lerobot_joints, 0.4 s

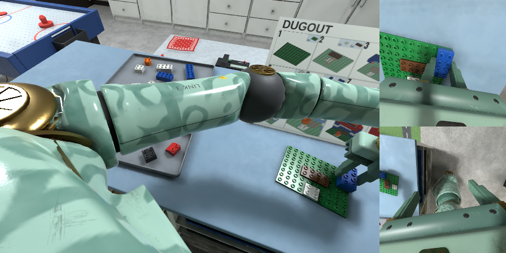R joints 158 75 -99 129 -112 148 -141, 339 -323 296, 0 0 -100, -63 -78 0, 110. L joints 97 -10 -82 47 112 -110 108, 605 -63 31, 0 0 -100, 29 -96 0, 30. Torso joints 178. Base. Head 50 51. Camera 191 58 443, 41 48 -78, 76 -65 0
{"right_j1.pos": 158.2, "right_j2.pos": 75.3, "right_j3.pos": -98.6, "right_j4.pos": 128.7, "right_j5.pos": -112.4, "right_j6.pos": 148.3, "right_j7.pos": -141.0, "right_grip.pos": 100, "left_j1.pos": 96.6, "left_j2.pos": -9.8, "left_j3.pos": -82.4, "left_j4.pos": 46.9, "left_j5.pos": 111.9, "left_j6.pos": -109.6, "left_j7.pos": 108.1, "left_grip.pos": 28, "t1.pos": 178.0, "forward.pos": 0.0, "left.pos": 0.0, "turn_left.pos": 0.0, "pan.pos": 49.6, "tilt.pos": 51.1}

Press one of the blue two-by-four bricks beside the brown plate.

{"right_j1.pos": 158.0, "right_j2.pos": 75.2, "right_j3.pos": -98.7, "right_j4.pos": 128.5, "right_j5.pos": -112.5, "right_j6.pos": 148.2, "right_j7.pos": -141.1, "right_grip.pos": 100, "left_j1.pos": 95.5, "left_j2.pos": -10.4, "left_j3.pos": -82.7, "left_j4.pos": 45.2, "left_j5.pos": 110.3, "left_j6.pos": -108.0, "left_j7.pos": 106.4, "left_grip.pos": 19, "t1.pos": 177.8, "forward.pos": 0.0, "left.pos": -0.1, "turn_left.pos": 0.0, "pan.pos": 49.6, "tilt.pos": 51.1}
